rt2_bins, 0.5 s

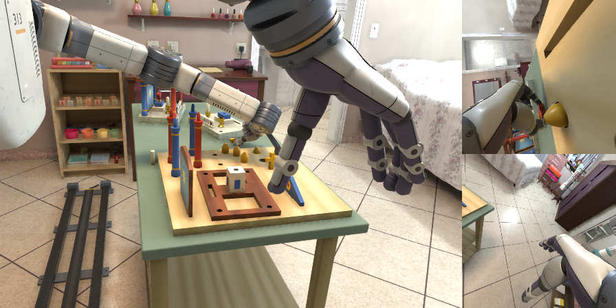R 484 -419 286, 0 0 -100, 100 0 0, 96, tips 15 -12 123, 21 106 124, 4 106 125, -13 107 122, -28 104 102. L 644 389 19, -50 59 -63, -76 -65 -1, 16, tips 15 -24 124, 15 -67 125, 7 -44 71, -10 -40 63, -21 -39 57. Base. Camera 294 -704 439, 26 89 -38, 96 -26 5

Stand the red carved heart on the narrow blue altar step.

0 128 128 128 128 128 128 0 128 128 128 128 128 128 128 128 128 128 128 128 128 128 128 124 130 166 91 97 133 252 128 128 128 128 128 128 128 128 128 128 128 128 128 127 127 128 128 128
